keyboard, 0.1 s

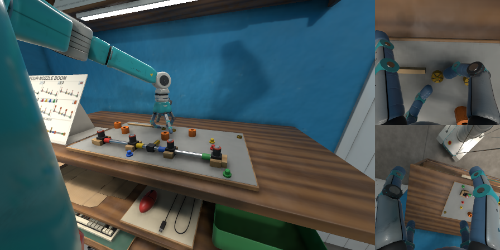R 264 -125 124, 0 100 0, -68 0 73, 126, tips 0 -73 123, 72 0 123, 0 72 123, -72 0 123. L -116 208 567, -1 100 1, 87 1 49, 29, tips 0 22 111, 92 0 112, 0 -21 111, -96 0 108. Base. Head 47 19. Camera 235, 0 33 95, 100 0 0

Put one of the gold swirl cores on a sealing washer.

L> f3 s1
